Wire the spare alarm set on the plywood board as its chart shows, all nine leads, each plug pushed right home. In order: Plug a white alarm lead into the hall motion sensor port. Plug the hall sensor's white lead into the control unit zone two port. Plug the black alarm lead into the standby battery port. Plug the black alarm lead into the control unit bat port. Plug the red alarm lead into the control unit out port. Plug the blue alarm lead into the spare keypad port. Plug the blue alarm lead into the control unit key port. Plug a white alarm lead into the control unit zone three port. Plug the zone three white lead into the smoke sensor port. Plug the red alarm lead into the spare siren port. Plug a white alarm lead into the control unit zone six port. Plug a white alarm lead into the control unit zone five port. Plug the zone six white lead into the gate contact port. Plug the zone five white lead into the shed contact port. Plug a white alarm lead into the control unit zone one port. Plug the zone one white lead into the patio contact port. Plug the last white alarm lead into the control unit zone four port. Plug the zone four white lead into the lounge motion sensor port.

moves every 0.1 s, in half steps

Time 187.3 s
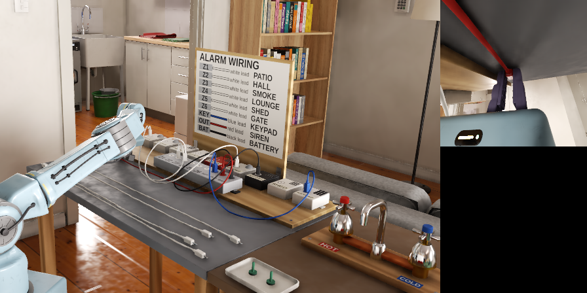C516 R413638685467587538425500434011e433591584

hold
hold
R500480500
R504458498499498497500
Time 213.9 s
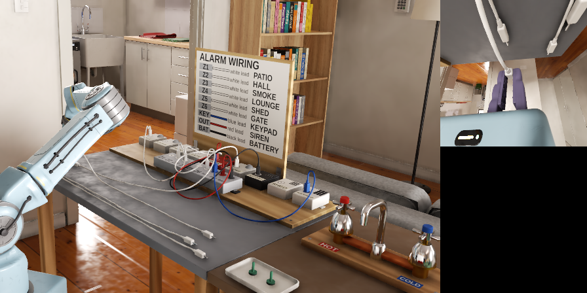C516 R378621664474590534435510425011e430568575

R559434474502488468500
R570436471501486465500
R581442466500482460500
R590452463497480456500
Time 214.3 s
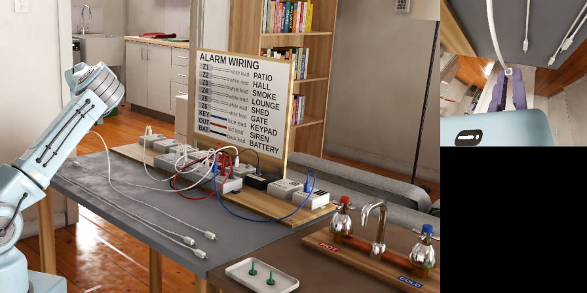C516 R394607657496594533450527418011e429555566

R597464460495480452500e495450452
R603470457494478449500e497454453
R609480456493478448500e497456453
R610484454490478449500e494460454
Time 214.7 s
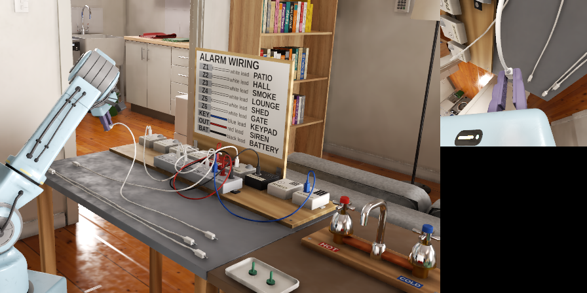C516 R417602647526592531477537410011e428544556

R609490456487480446500e492466460
R611494457484480447500e492472464
R611494457483482449500e494476468
R611494459483482449500e496482473
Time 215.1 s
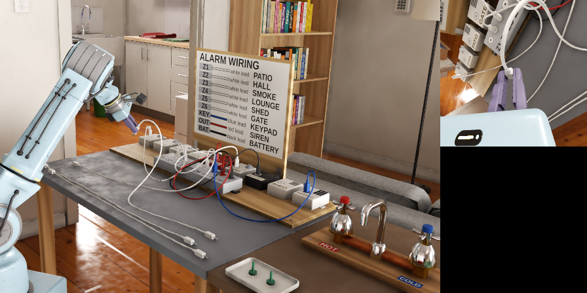C516 R442600638556579527505529404011e427538547

R611496467480484449500e496488483
R612496477479486451500e499498497
R606498501479488456500e505514518
R598500525481490462500e511528535
